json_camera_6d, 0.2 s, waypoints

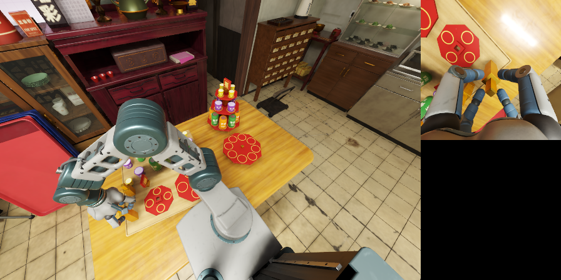R -370 291 595, 0 63 78, -91 32 -26, 45, tips 0 -32 158, 32 0 157, 0 32 158, -32 0 158. Base. Camera 1545, 0 -63 -78
{"arm": {"position": [-0.370, 0.291, 0.595], "rotation": [0.418, 0.708, -0.569, -0.909, 0.325, -0.263], "gripper": 0.045, "thumb": [0.000, -0.032, 0.158], "index": [0.032, 0.000, 0.157], "middle": [0.000, 0.032, 0.158], "ring": [-0.032, 0.000, 0.158]}, "base": [0.000, 0.000, 0.000]}

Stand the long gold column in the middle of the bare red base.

{"arm": {"position": [-0.371, 0.302, 0.608], "rotation": [0.418, 0.709, -0.569, -0.909, 0.324, -0.264], "gripper": 0.043, "thumb": [0.000, -0.031, 0.158], "index": [0.032, 0.000, 0.158], "middle": [0.000, 0.031, 0.158], "ring": [-0.031, 0.000, 0.158]}, "base": [0.000, 0.000, 0.000]}
